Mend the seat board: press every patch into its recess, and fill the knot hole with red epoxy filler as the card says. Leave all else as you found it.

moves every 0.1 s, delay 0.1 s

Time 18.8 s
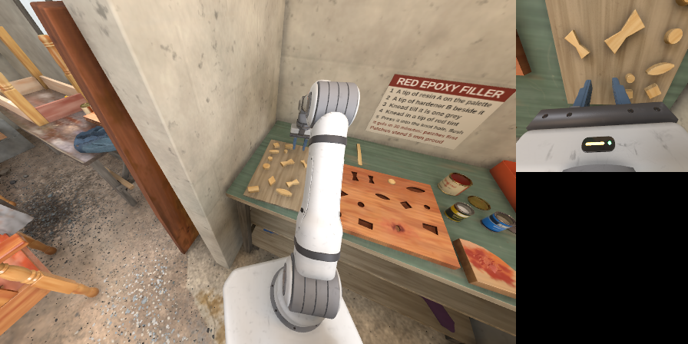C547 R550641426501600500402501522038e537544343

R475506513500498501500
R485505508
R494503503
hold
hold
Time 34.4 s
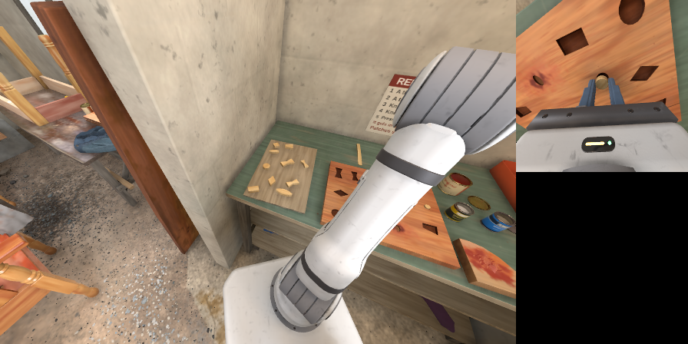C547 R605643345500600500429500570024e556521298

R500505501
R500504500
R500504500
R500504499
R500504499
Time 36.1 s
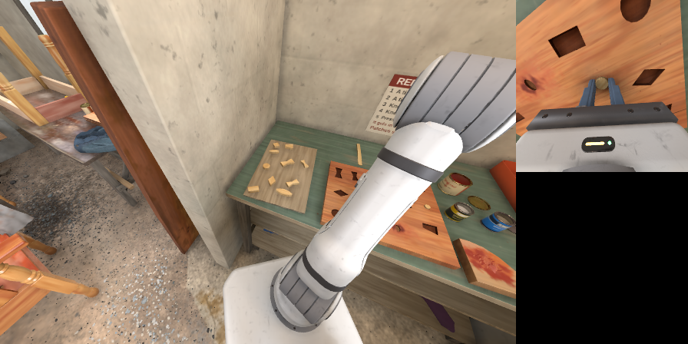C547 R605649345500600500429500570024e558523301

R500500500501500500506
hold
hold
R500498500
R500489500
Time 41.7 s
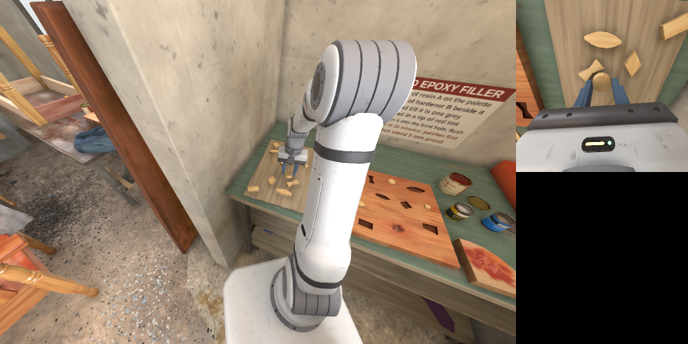C547 R535639377500600501402500521035e530520306

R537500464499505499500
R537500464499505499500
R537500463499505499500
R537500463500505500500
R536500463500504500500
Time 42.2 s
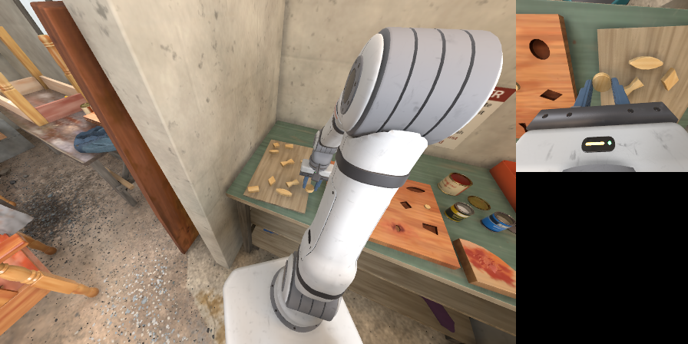C547 R555639357500600500405500530035e535516293

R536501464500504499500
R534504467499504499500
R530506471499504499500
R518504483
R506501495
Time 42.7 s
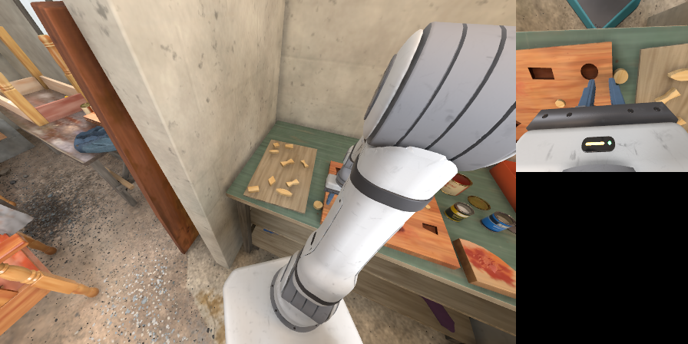C547 R572641339499600501407499537025e537515285

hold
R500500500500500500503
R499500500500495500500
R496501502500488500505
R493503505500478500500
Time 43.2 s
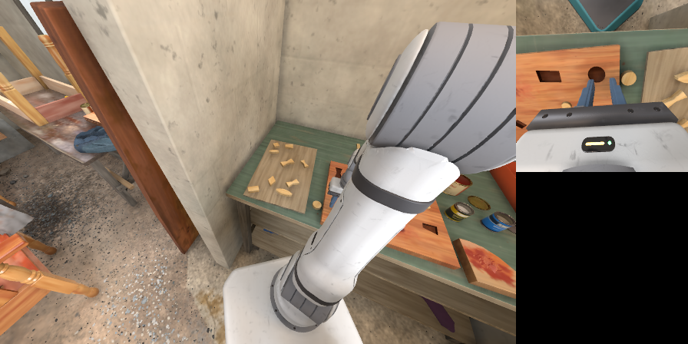C547 R574641337500600500406500535028e537515285

R491503507500470500505
R490504508500465500500
R489504508500463500506
R489504508500462500500
R489504508500461500505
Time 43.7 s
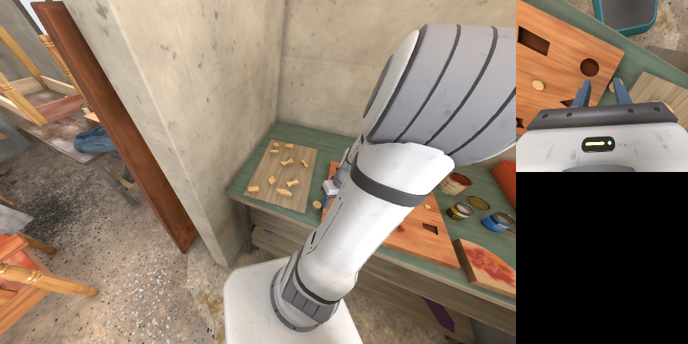C547 R569643341500600500402500482043e537515287

R489504508500461500500
R488504508500462501504
R489504508501463501500
R490504507501465500500
R492503505500473500500
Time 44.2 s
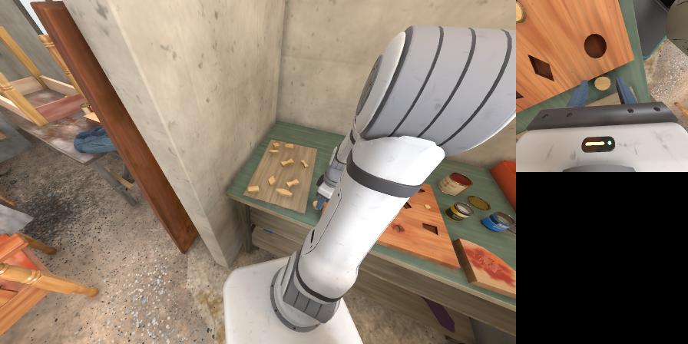C547 R563645345500600500437500422052e537516291

R494502504500482500500
R498501503500491500500
R499500501500497500503
hold
hold
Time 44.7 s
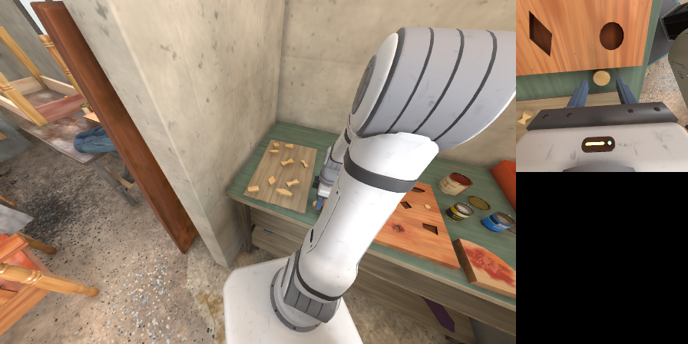C547 R561646347500600500463500407053e537516293

hold
hold
R500504500500498500500
R500508500500495500500
R500510500500494500500
R501510500501495500500
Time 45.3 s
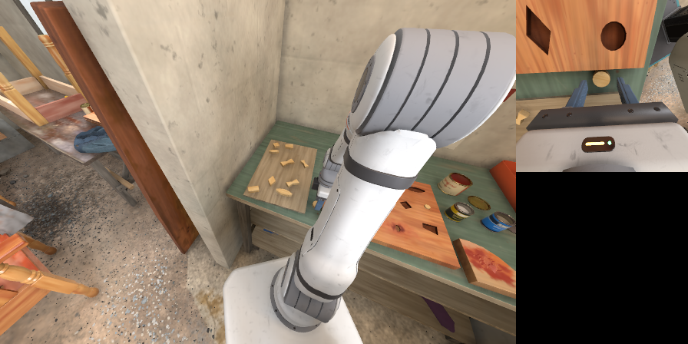C547 R560648347500600500467500405055e538517294

R500510500500495500500
R500508500500495500500
R500504500
hold
hold
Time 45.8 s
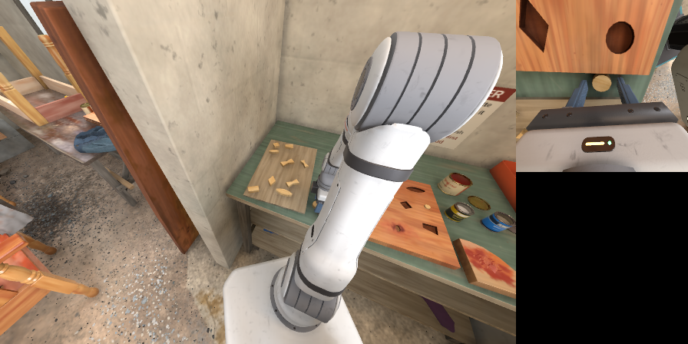C547 R561652347500600500474500403055e539518298

R500500500500500500470
hold
R500500500
hold
hold
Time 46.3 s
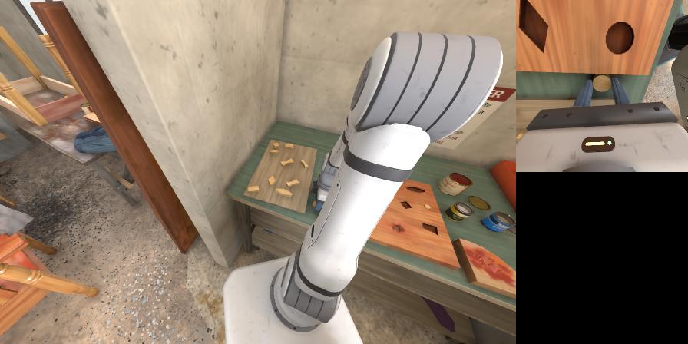C547 R561652347500600500474500403036e539518298

hold
R500499500
R500493500
R500485500
R501474499
R505468497500501500500
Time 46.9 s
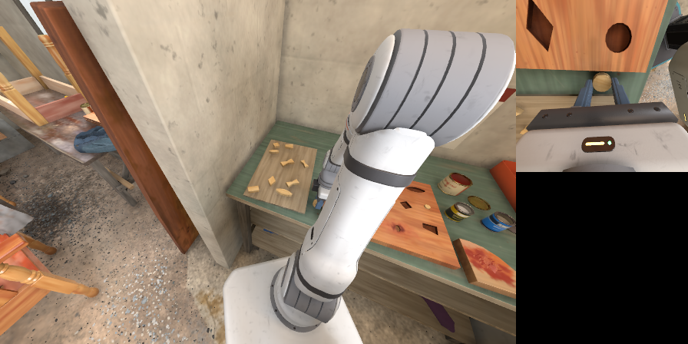C547 R561648347500600500474500403035e538517295

R516475488500505500500
R527487479500508500500
R531500476500508500500
R528507478499507500500
R520510485
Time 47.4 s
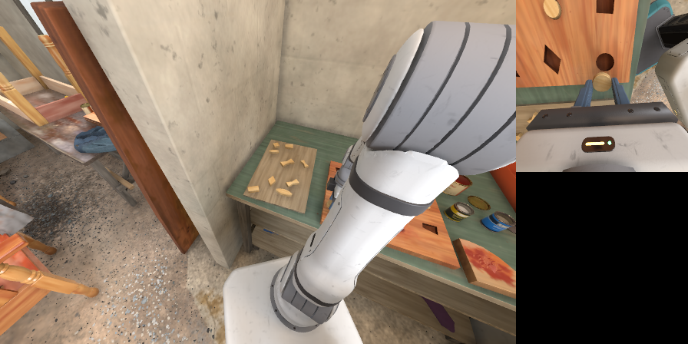C547 R572640339500600501464501407035e536515284

R512510491
R505506496500500499500
hold
hold
hold
